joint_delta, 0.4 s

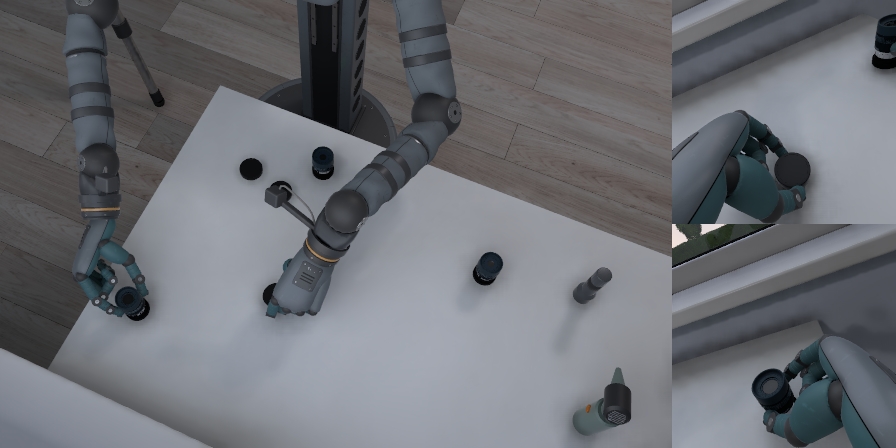R joints 74 17 -100 47 -134 9 -67, 691 -14 44, 31 76 -57, 93 -37 0, 20, tips 16 22 124, 15 69 126, 7 45 63, -10 43 56, -22 41 51. L joints 41 33 -28 79 47 -65 24, 581 198 17, 1 -31 -95, -100 -3 0, 22, tips 17 -22 124, 15 -72 125, 7 -45 63, -10 -43 56, -22 -42 51. Torso joints 607. Camera 873 413 1105, -38 -15 -91, -40 92 1

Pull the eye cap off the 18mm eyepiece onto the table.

R495495500489499494498485t501521495i503478493m500500500r500500500l500500501 L497498499497498506499485t500480495i502521494m500500500r500501500l501501501
